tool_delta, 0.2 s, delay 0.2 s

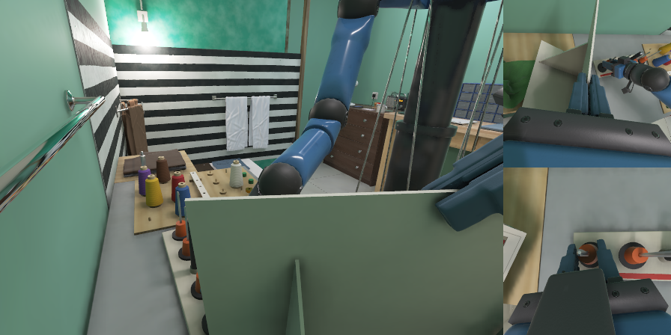R -57 362 328, -50 79 -36, -59 0 81, 31. L 153 90 168, -72 69 10, -4 -18 98, 7. Base. Camera 443, 1 36 93, 100 -2 0

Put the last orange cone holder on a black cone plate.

R478500527500500500469 L500500500500500500493 B500500500
